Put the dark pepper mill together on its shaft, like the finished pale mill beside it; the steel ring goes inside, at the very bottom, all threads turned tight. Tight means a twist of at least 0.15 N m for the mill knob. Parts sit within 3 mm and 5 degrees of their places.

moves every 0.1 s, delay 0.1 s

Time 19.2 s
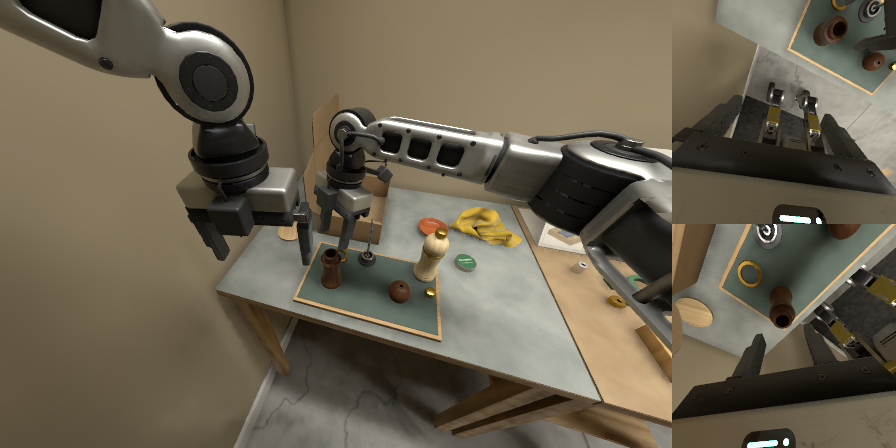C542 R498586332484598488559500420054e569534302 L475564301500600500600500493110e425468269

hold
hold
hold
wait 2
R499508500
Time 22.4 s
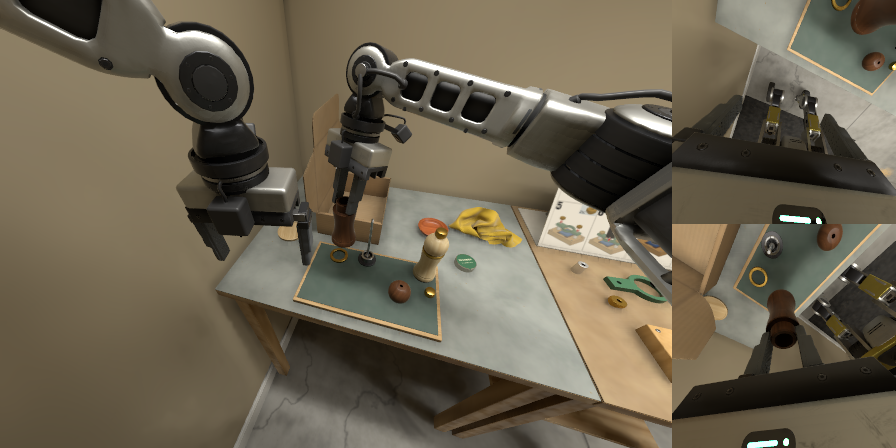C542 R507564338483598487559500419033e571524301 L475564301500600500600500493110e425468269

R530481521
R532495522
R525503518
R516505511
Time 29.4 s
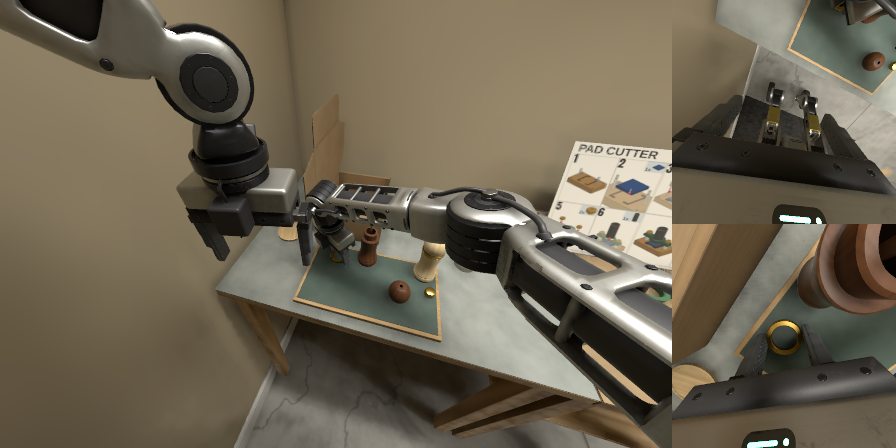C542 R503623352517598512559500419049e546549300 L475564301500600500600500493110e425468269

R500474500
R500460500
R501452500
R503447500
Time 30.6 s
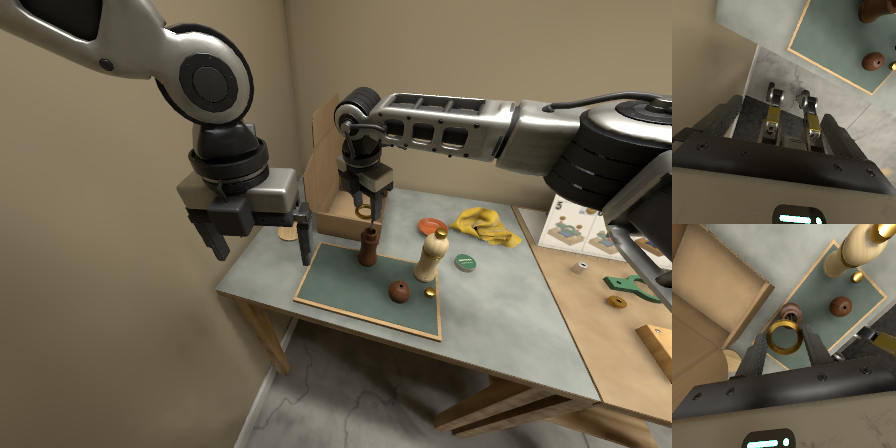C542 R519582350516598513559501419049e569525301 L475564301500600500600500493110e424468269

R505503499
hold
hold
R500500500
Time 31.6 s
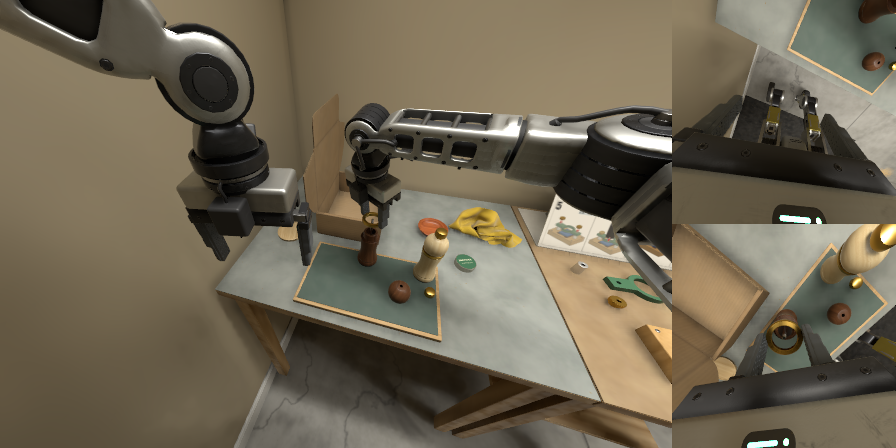C542 R522588349517598512559500419049e572528301 L475564301500600500600500493110e425468269

R500523500
R500516500
R500512500
R500511500
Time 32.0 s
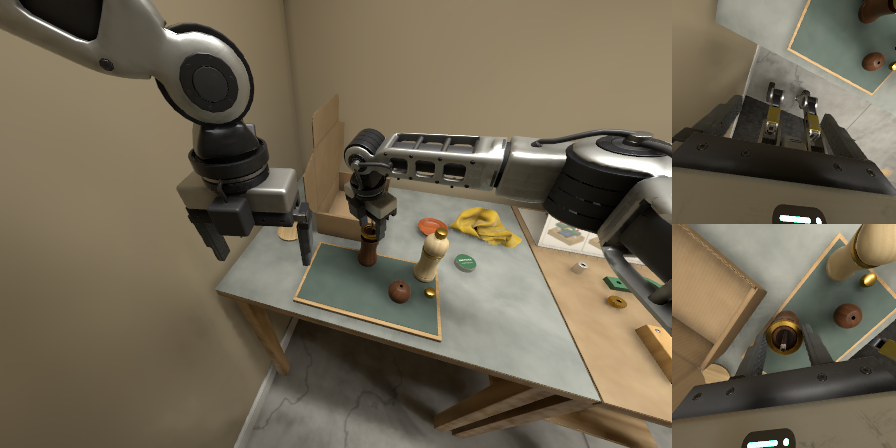C542 R522598349517598512559500419049e571533301 L475564301500600500600500493110e425468269

R500508500
hold
R500501500
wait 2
R500501500500500500517
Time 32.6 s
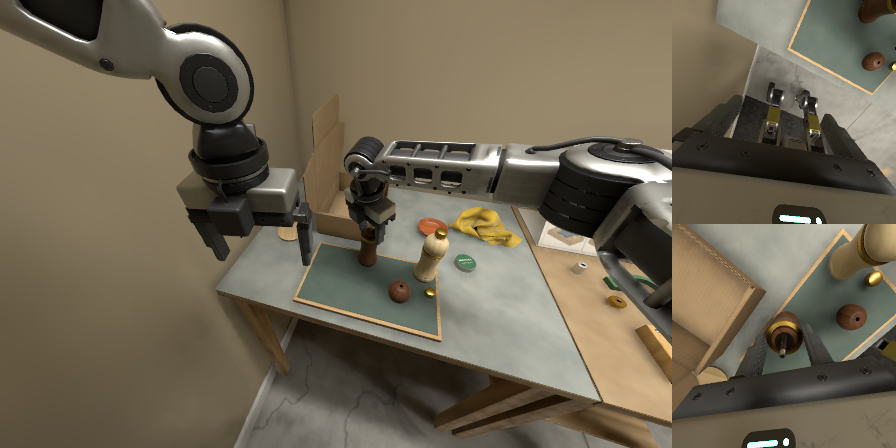C542 R522600349517598512559500419049e571534301 L475564301500600500600500493110e425468269

hold
hold
hold
R497496497
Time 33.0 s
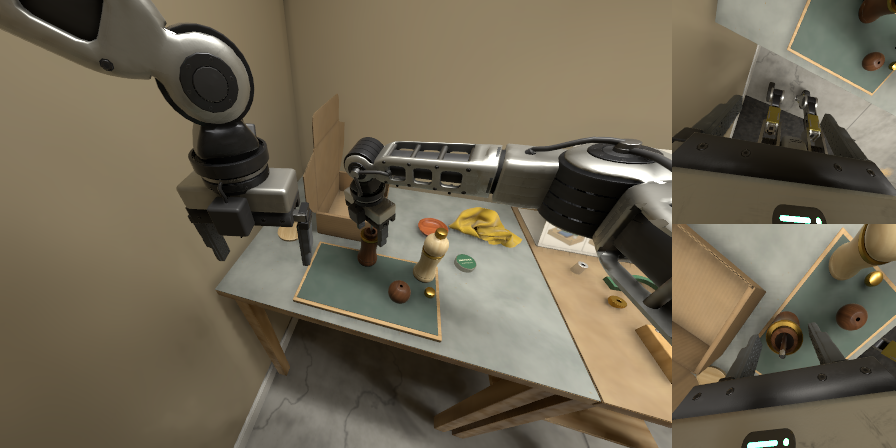C542 R522600349517598512559500419066e571535301 L475564301500600500600500493110e425468269

R492490493499500501500
R490484484498500503505
R494480473497500504500
R506484468496500505500
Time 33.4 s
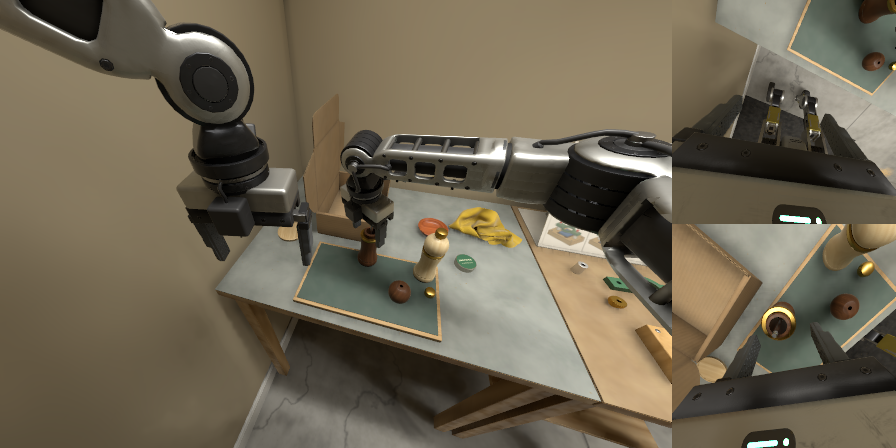C542 R519595344514598510559500419071e572533301 L475564301500600500600500493110e425468269

R521495468496500505500
R531505470496500505500
R534513471496501505500
R530520474496501505500
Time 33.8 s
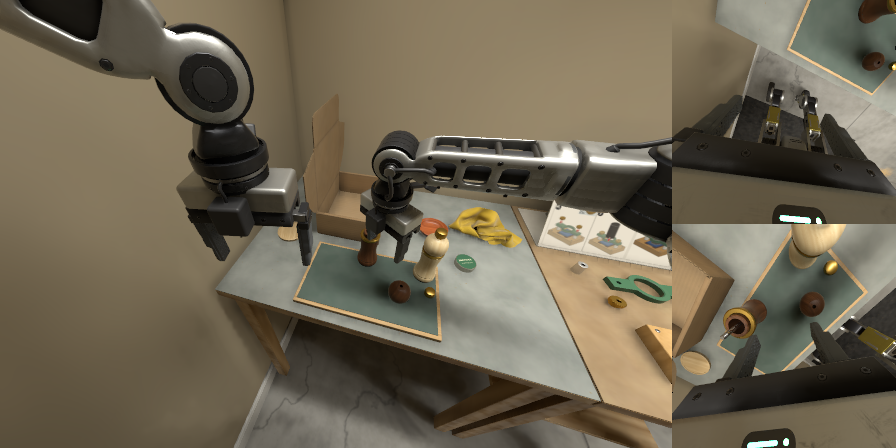C542 R530595329505600505559501419071e591533294 L475564301500600500600500493110e425468269

R524528479496500504500
R516528485497499503500
R508522491498500502500
R503513496
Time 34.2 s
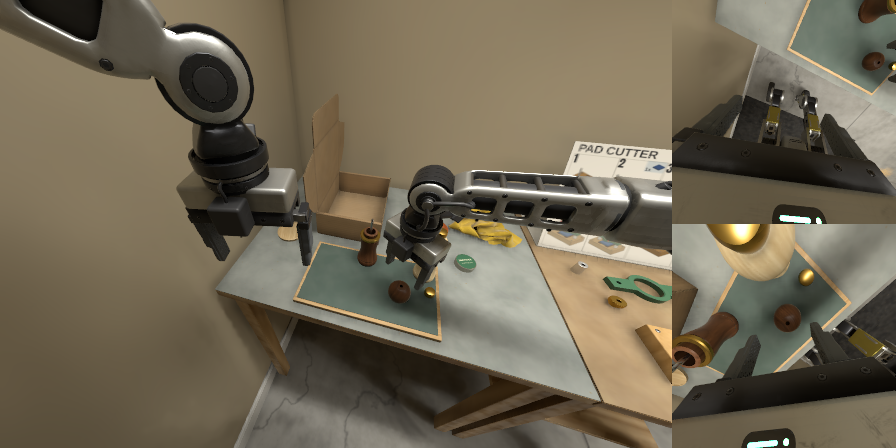C542 R538606322500600501559500419071e600539288 L475564301500600500600500493110e425468269

R501507498
hold
hold
hold
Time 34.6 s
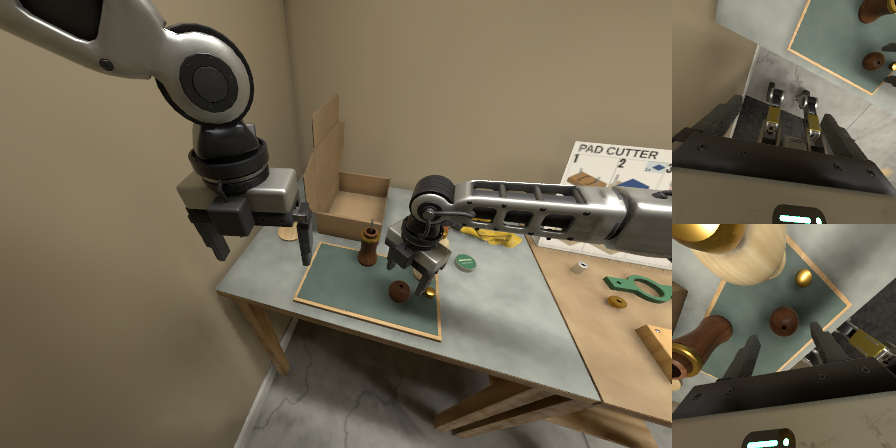C542 R538608322500600500559500419071e600539288 L475564301500600500600500493110e425468269

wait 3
R500508500
R500518500
R500526500
R500528500
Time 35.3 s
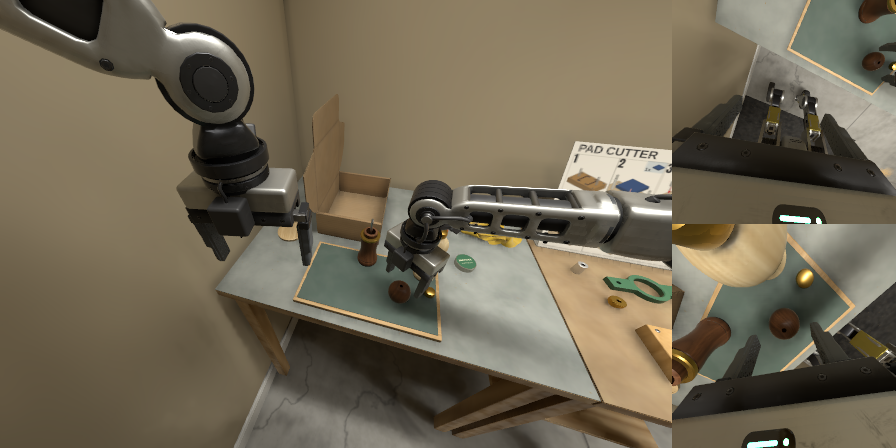C542 R538611322500600500559500419071e600541288 L475564301500600500600500493110e425468269

R500523499
R500516500
R500510500
R500506500
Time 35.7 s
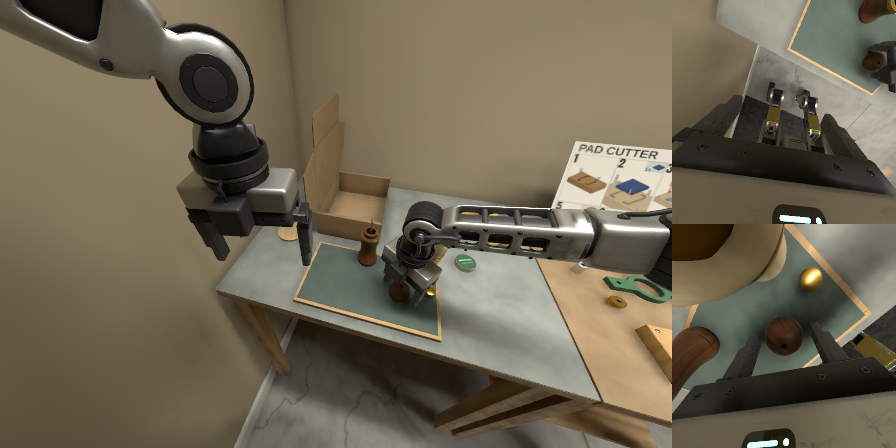C542 R538621322500600500559500419071e598546288 L475564301500600500600500493110e425468269

hold
hold
R500500500500500501460
R500500500500500500460
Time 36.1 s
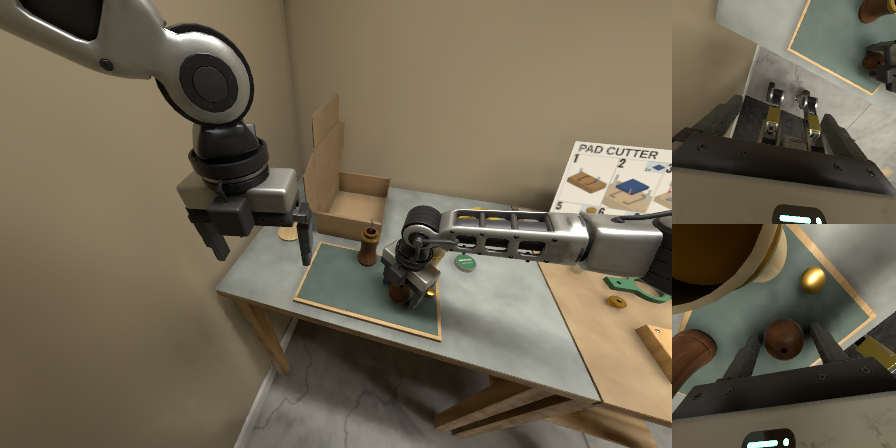C542 R538623322500600500559500419071e598547288 L475564301500600500600500493110e425468269

R500500500500500500460
R500500500500500500490
R500500500500500500490
R500500500499500500490
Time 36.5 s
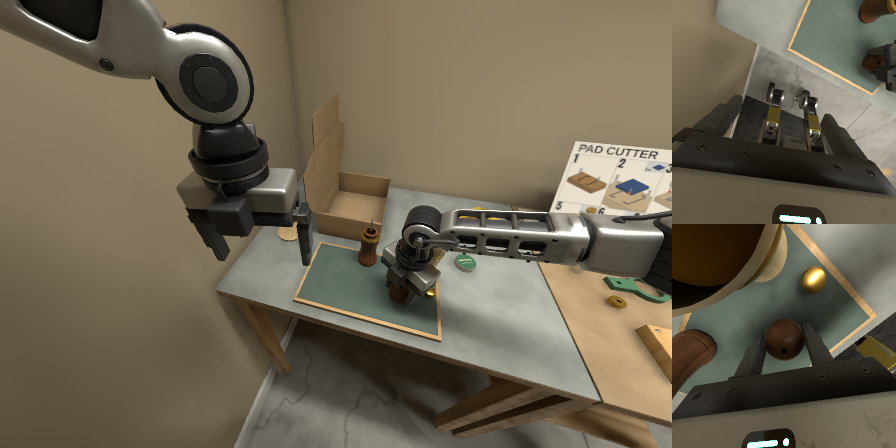C542 R538623322500600500559500419050e598547288 L475564301500600500600500493110e425468269

hold
R500500500500500500500
hold
hold
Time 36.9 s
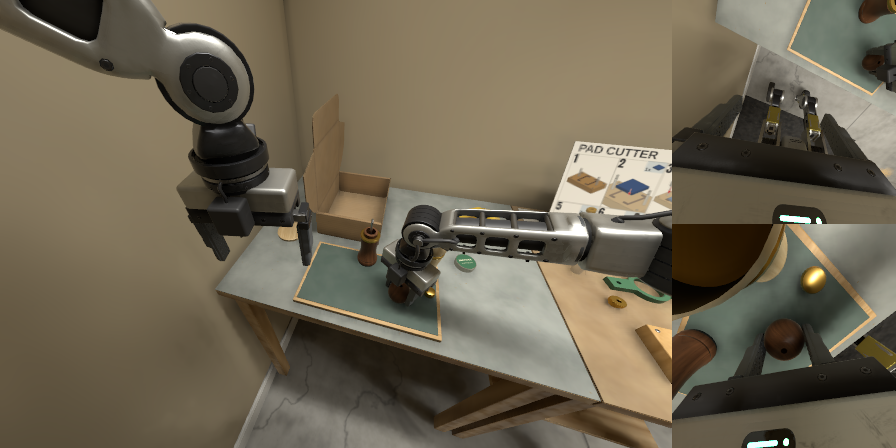C542 R538623322500600500559500419050e598547288 L475564301500600500600500493110e425468269

hold
R500490500
R500479502
R497467506
R494459510
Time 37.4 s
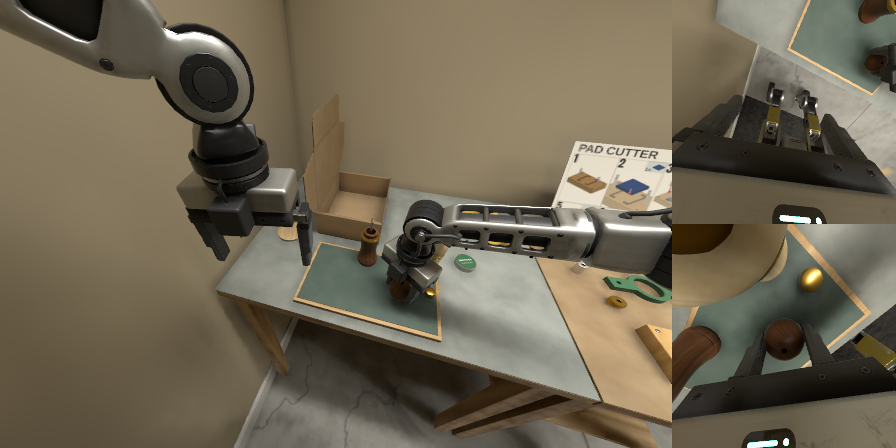C542 R538618322500600500559500419050e599545288 L475564301500600500600500493110e425468269

R491456514e493477508
R490457517e490477509
R489457517
R489457518
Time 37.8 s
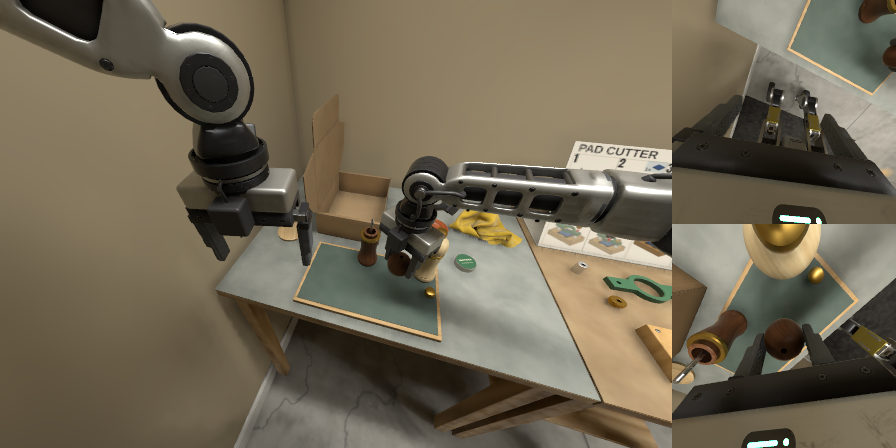C542 R535600328500600500559500419050e596536291 L475564301500600500600500493110e425468269

R488460521
R485466525
R481480530
R480494533
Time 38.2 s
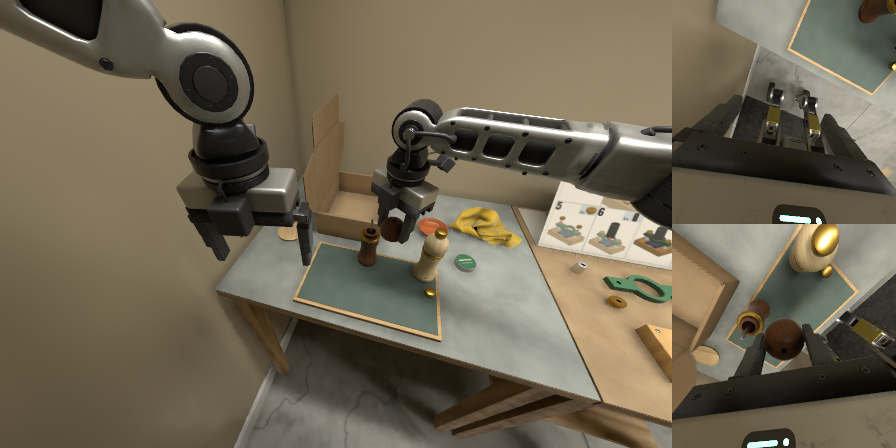C542 R529583337500600500559500419050e588528295 L475564301500600500600500493110e425468269

R484502527
R491505517
R496505508
R498503503
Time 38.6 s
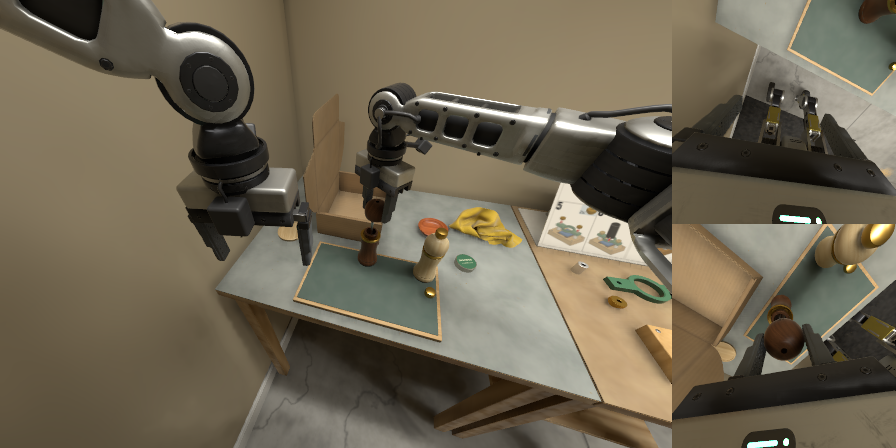C542 R523582348500600499559499419050e576528300 L475564301500600500600500493110e425468269

hold
R500500501
hold
R500500500
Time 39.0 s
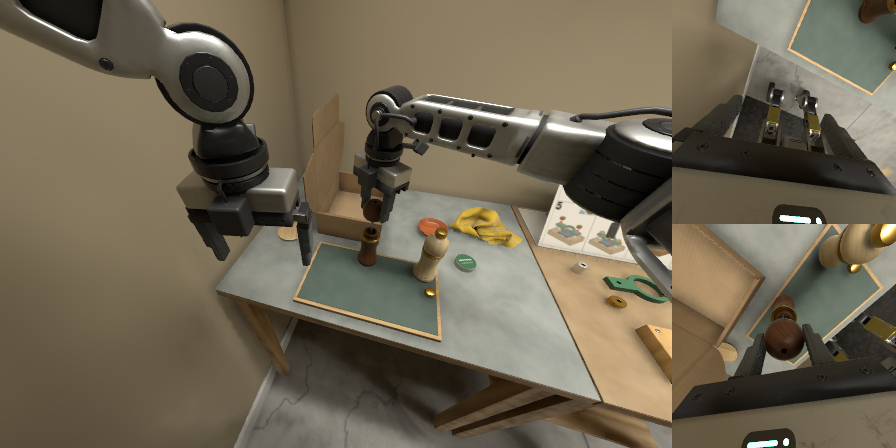C542 R522583349500600500559500419050e575529300 L475564301500600500600500493110e425468269

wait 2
R500506500
R500512500
R500515500
R500515500
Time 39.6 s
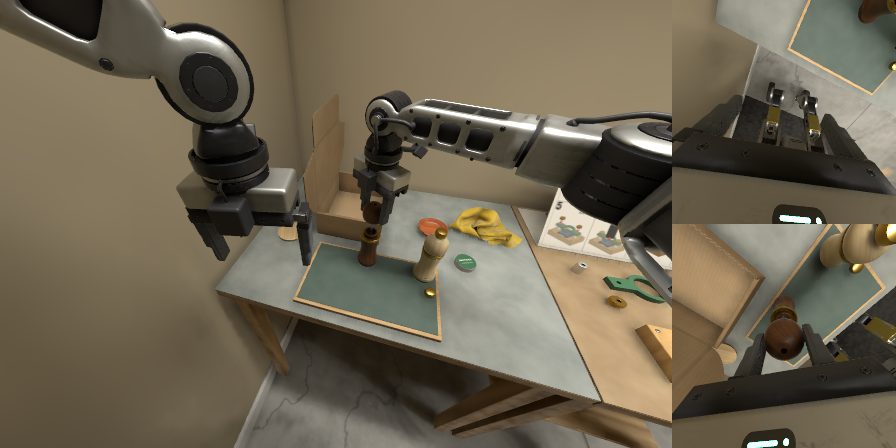C542 R522585349500600500559500419050e575530300 L475564301500600500600500493110e425468269

R499515500
R500514500
R500513500
R500512500
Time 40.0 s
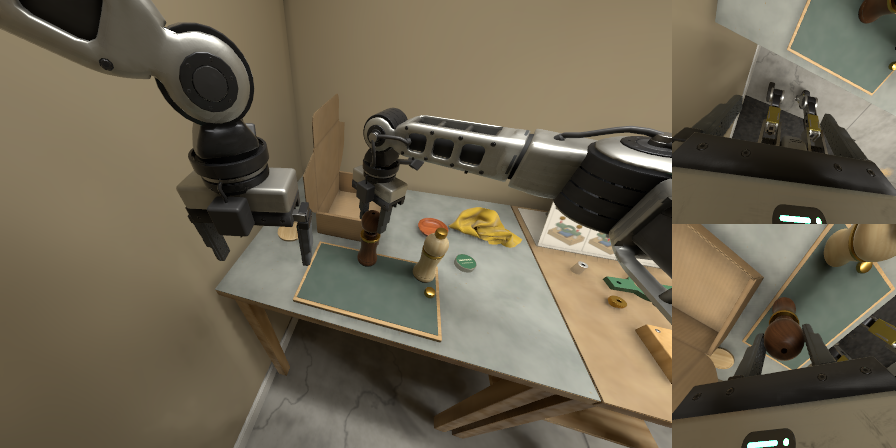C542 R522592349500600500559500419050e575533300 L475564301500600500600500493110e425468269

R500511500
R500510500
R500507500
R500504500
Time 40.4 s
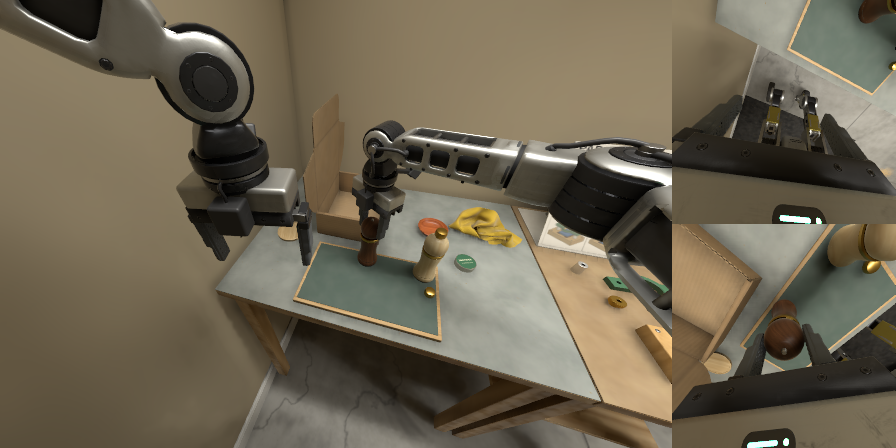C542 R522597349500600500559500419050e575535300 L475564301500600500600500493110e425468269

hold
hold
R500501500500500500517
hold
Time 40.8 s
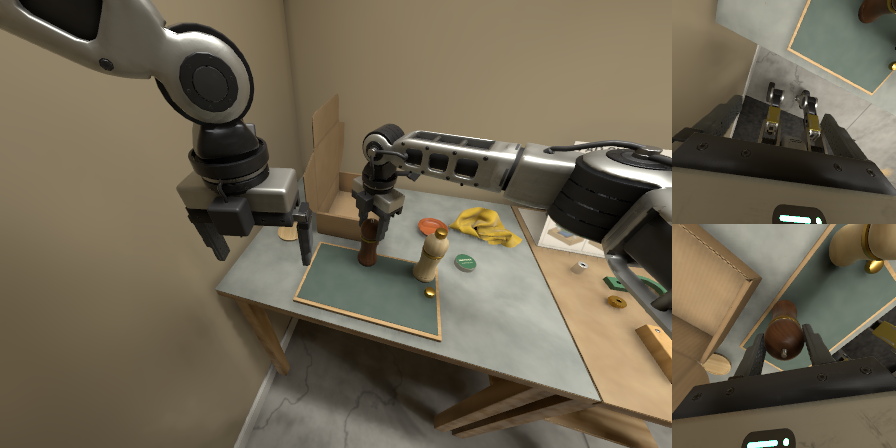C542 R522597349500600500559500419050e575536300 L475564301500600500600500493110e425468269

hold
hold
R497494498500498499500
R493484494501495498500
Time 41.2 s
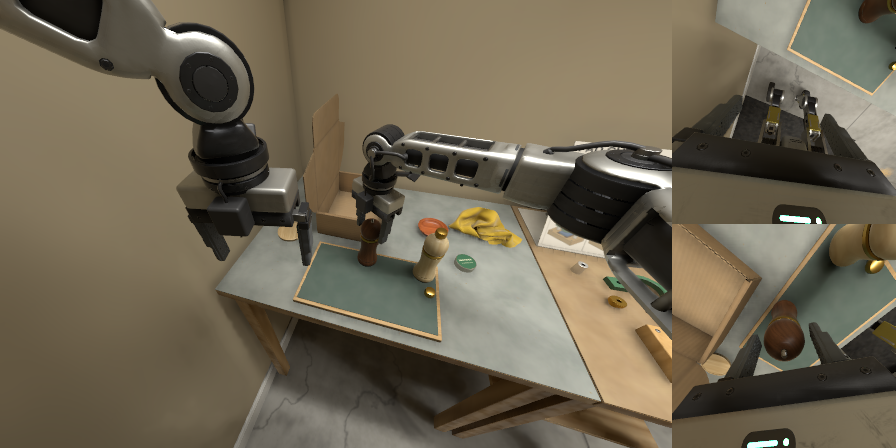C542 R522598349500600500559500419067e575536300 L475564301500600500600500493110e425468269

R492475488503492496500
R495469481505489494500
R503473478506486494478
R514486479506485494500
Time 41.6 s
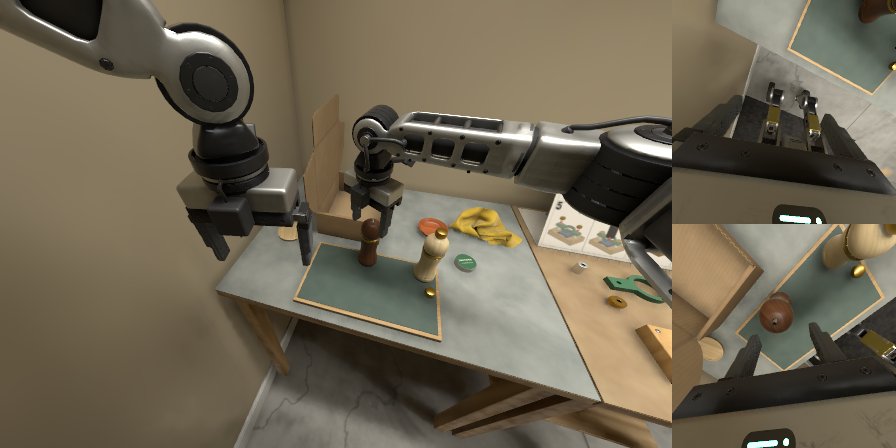C542 R519586343506600506570500428067e575530300 L475564301500600500600500493110e425468269

R526499480506486495500
R535508478506486495500
R541513477506487495500
R543515476506487496500
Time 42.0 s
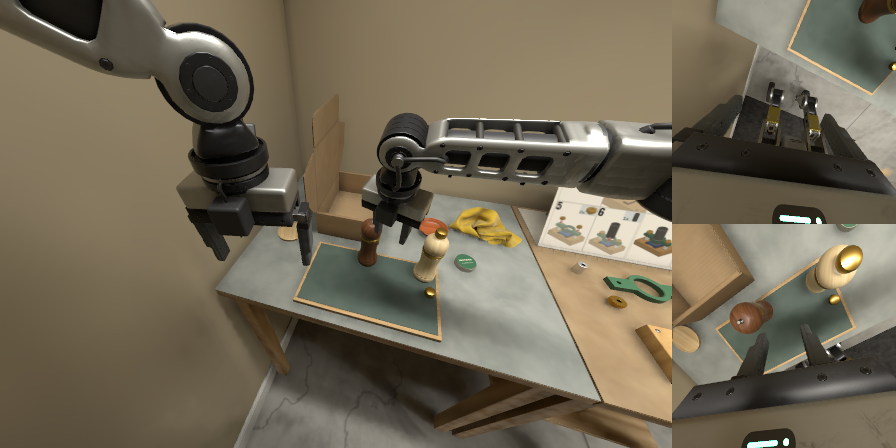C542 R534587332512597520585500447045e593527293 L475564301500600500600500493110e425468269

R541516478507487496500e540502472
R537517481507486496500
R531521483507487497500
R526530484506489498500
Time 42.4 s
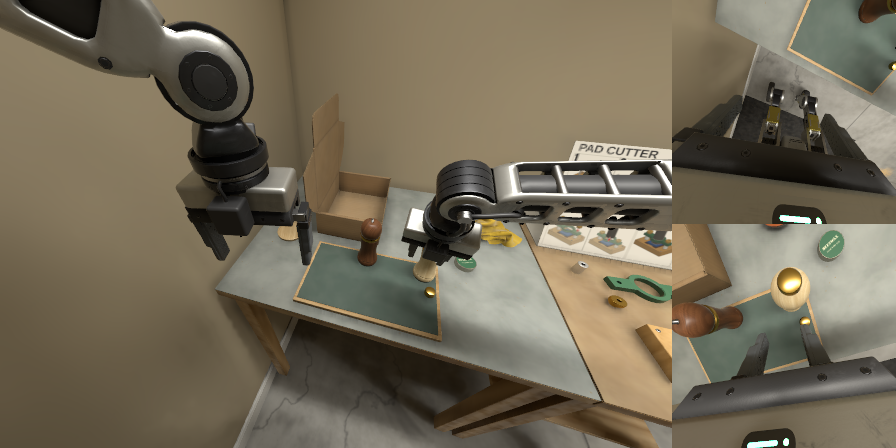C542 R549594324512594531593500463045e606528283 L475564301500600500600500493110e425468269

R519531487504491498500
R511524492503494498500
R505515496502496499500
R502508499
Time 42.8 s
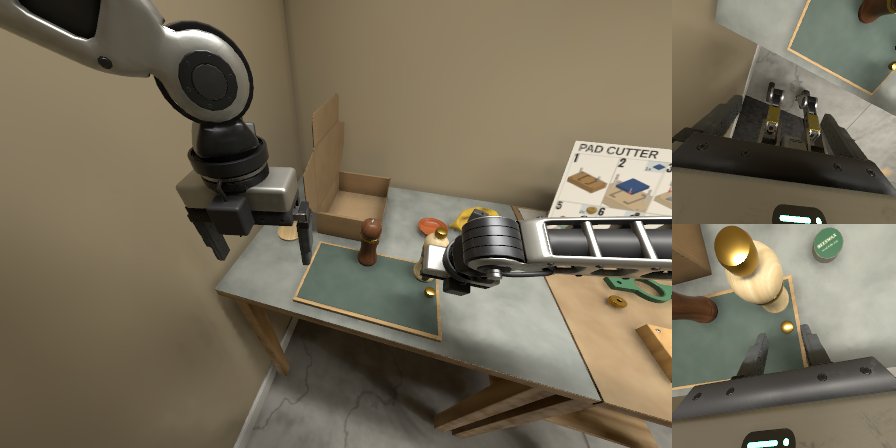C542 R556606320510592539597500476045e615534274 L475564301500600500600500493110e425468269

R501504500
hold
R500500500501500500500
hold
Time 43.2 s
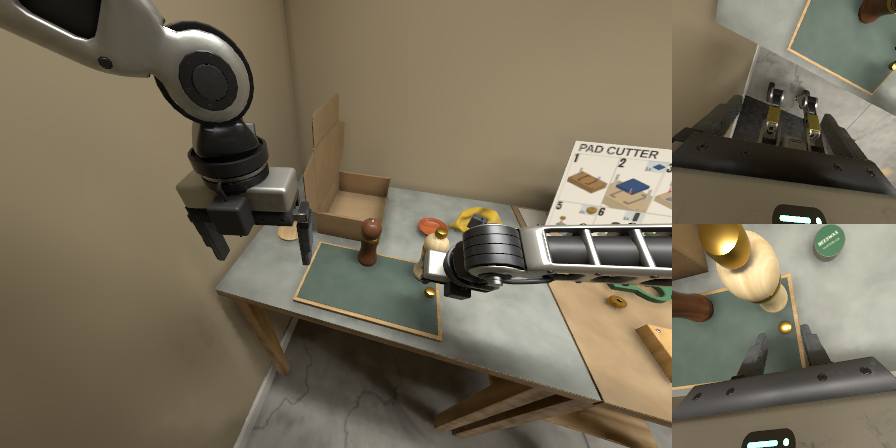C542 R556607320510592539597500476045e615535274 L475564301500600500600500493110e425468269

R500500500500500500500
hold
hold
R500508502
R501517503
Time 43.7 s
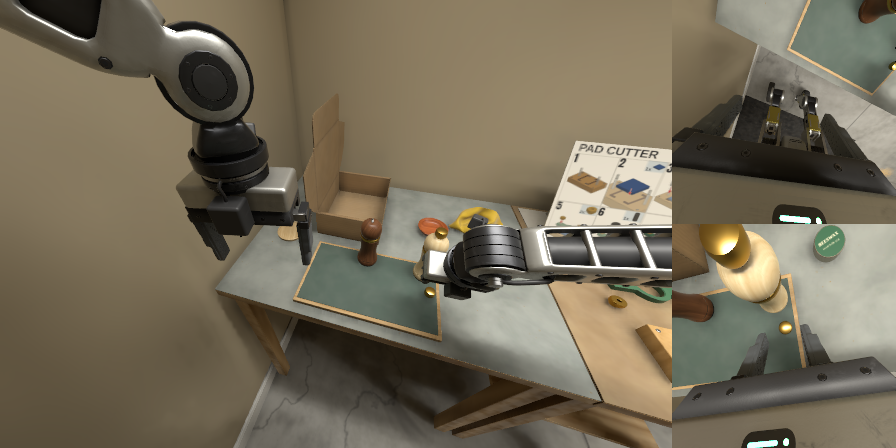C542 R556607320510591540597500476045e615535273 L475564301500600500600500493110e425468269

R502526504
R502528506
R502524505
R501516504
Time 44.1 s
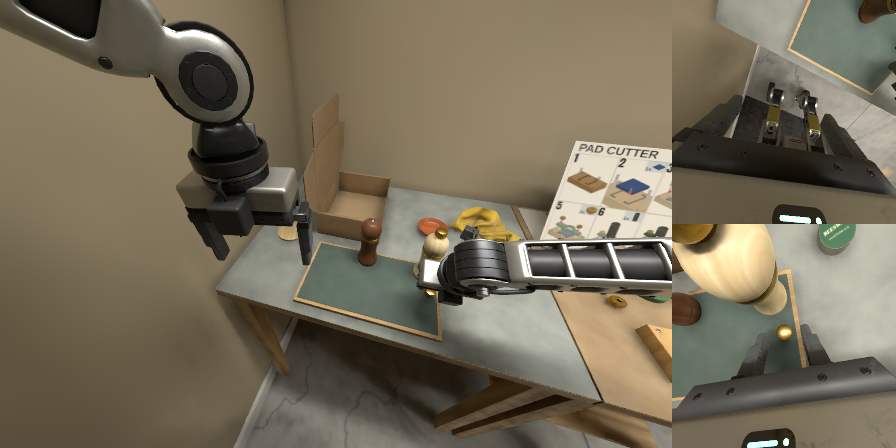C542 R557616322510591539597500476045e613540275 L475564301500600500600500493110e425468269

R500509502
R500505501
hold
hold
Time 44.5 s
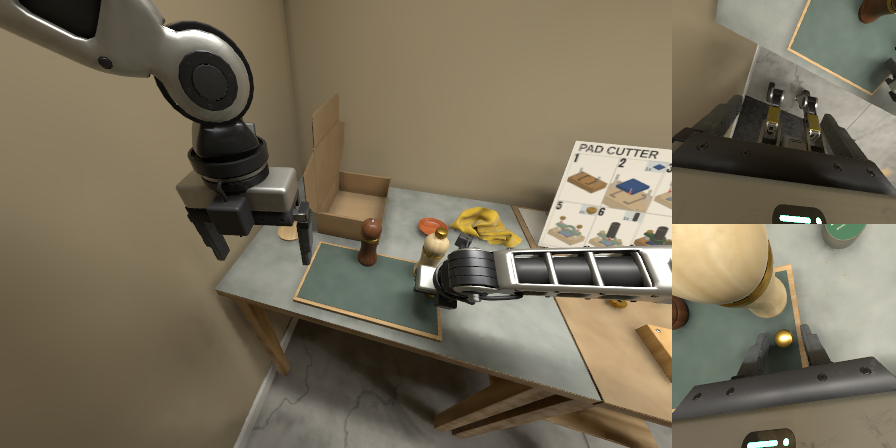C542 R557621323510591540597500476045e612542276 L475564301500600500600500493110e425468269

R500500500500500500460
R500500500500500500460
R500500500500500500460
R500500500500500500476
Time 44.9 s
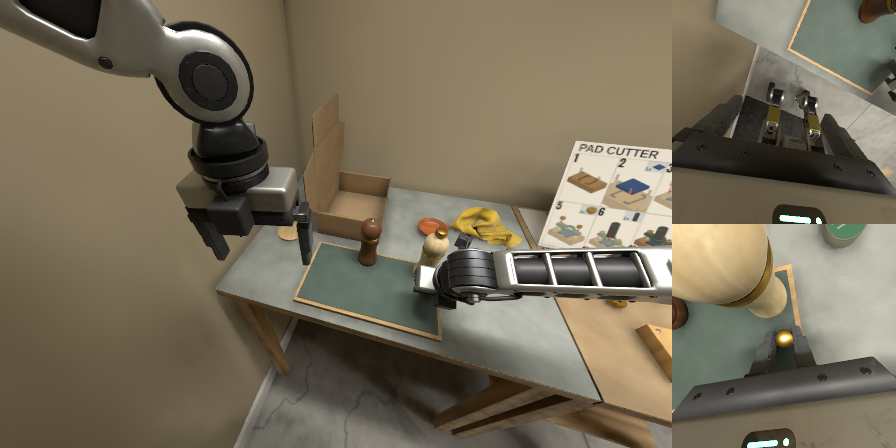C542 R557622323510591540597500476024e612542276 L475564301500600500600500493110e425468269

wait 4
R500488500500497500500
R499474500500494500500e507482495
R499459500500491500500
R498451500500489500500
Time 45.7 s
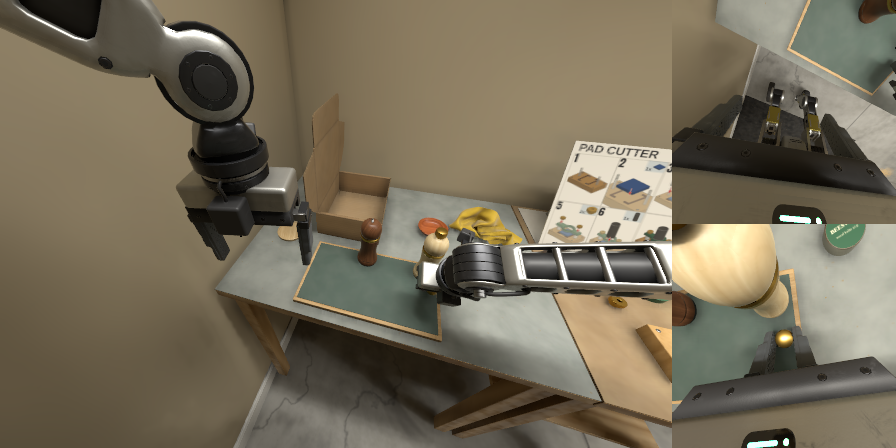C542 R556614323507591540598500482024e615536274 L475564301500600500600500493110e425468269

R497447502500487500500
R494447505500486500500
R487450511500487500500
R479454516500487500500
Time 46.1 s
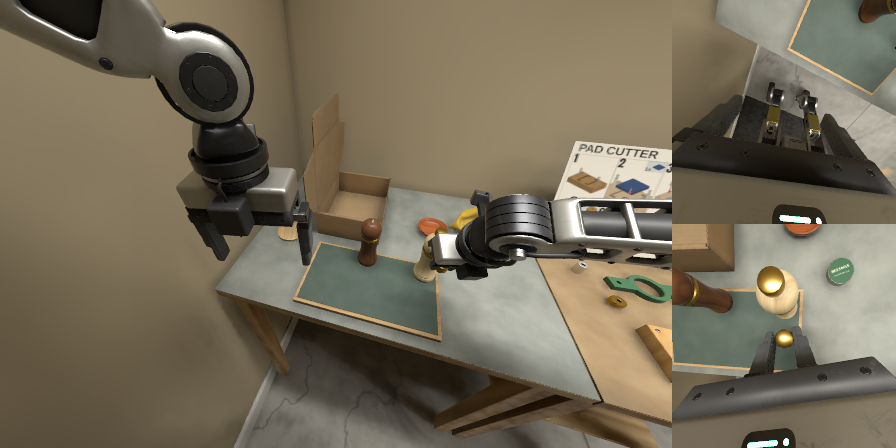C542 R555594324500591541600500499024e618528269 L475564301500600500600500493110e425468269

R472461522500487499500
R466468527500487500500e475480526
R462481531500486500500
R459494532500485500500
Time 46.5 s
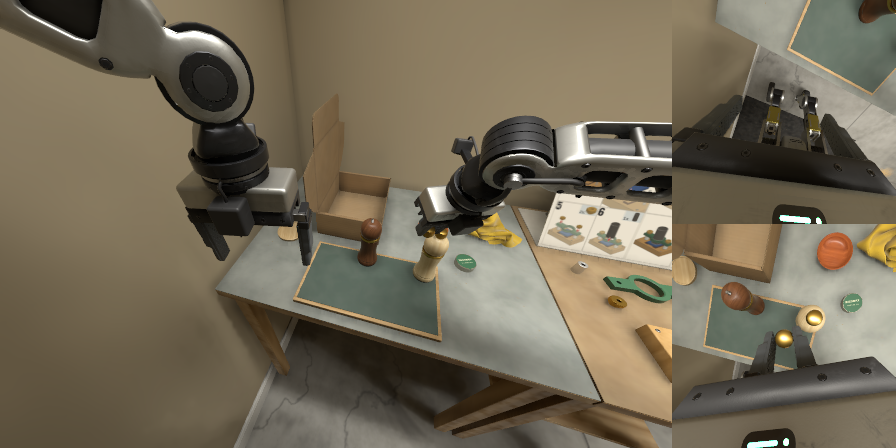C542 R541576334491591540598500521024e608519280 L475564301500600500600500493110e425468269

R460509531500486500500
R463517529501488501500
R472516522501491501500
R483511514501494500500
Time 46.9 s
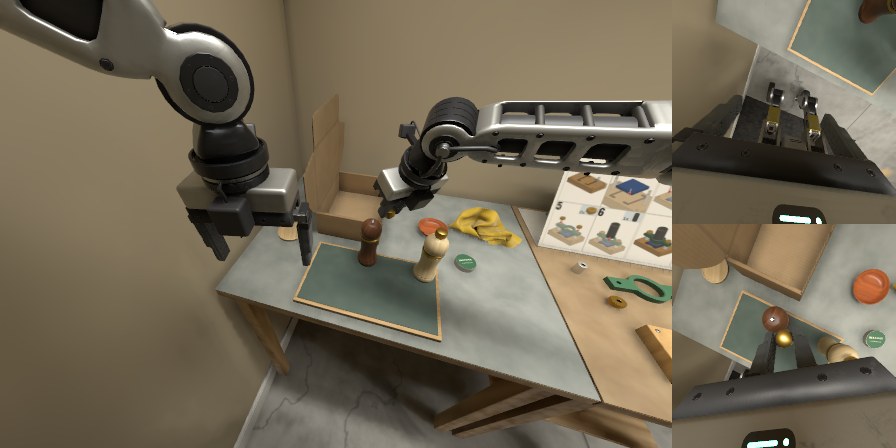C542 R525580347484592537591500540024e595522291 L475564301500600500600500493110e425468269

R492506507
R497504503500499500500
R499502501
hold
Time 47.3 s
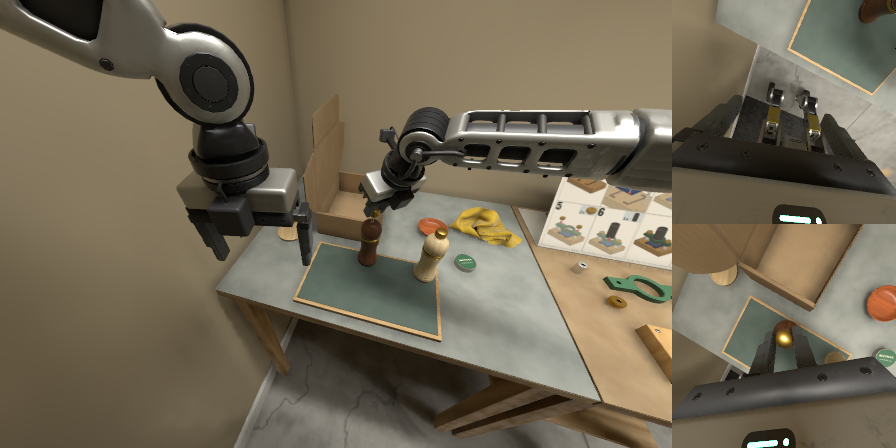C542 R521582350482591537590500544024e592523293 L475564301500600500600500493110e425468269

hold
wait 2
R500503500
R499507500
R499509500
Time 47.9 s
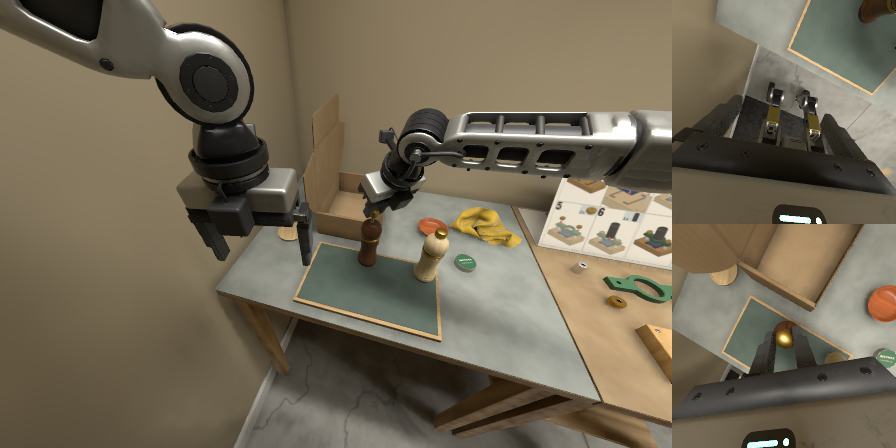C542 R521583350482591536590500544024e592523293 L475564301500600500600500493110e425468269

R500508500
R500506500
R500503500
R500502500
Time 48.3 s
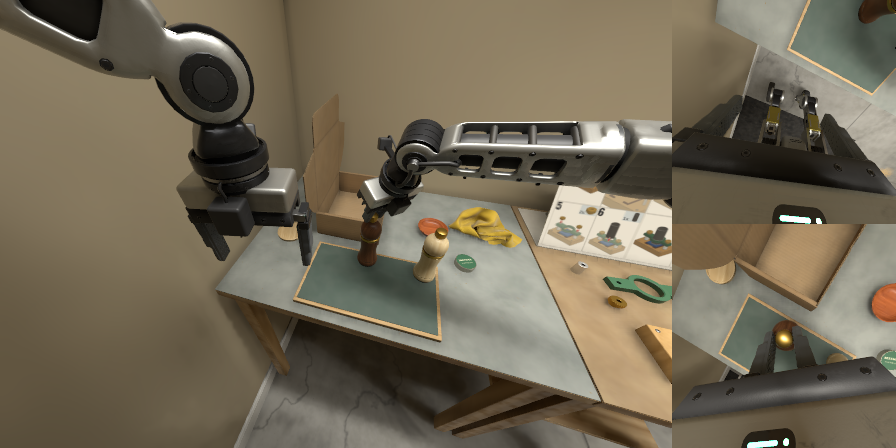C542 R521586350482591537590500544024e592525293 L475564301500600500600500493110e425468269

hold
hold
R500502500500500500517
hold
hold
